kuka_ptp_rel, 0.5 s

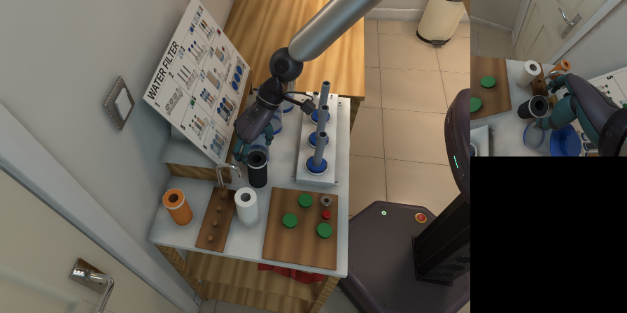R joints 32 53 38 94 8 21 -68, 596 55 164, -1 0 -100, 64 77 -1, 69, tips 15 5 125, 24 89 125, 6 89 125, -10 40 66, -21 39 60. Torso joints 800. Base. Camera 484 546 868, 19 -54 -82, -98 -20 -9

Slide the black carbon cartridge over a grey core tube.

PTP_REL {A1 -0.27, A2 2.29, A3 -0.31, A4 -0.39, A5 -0.53, A6 -1.52, A7 -0.74}
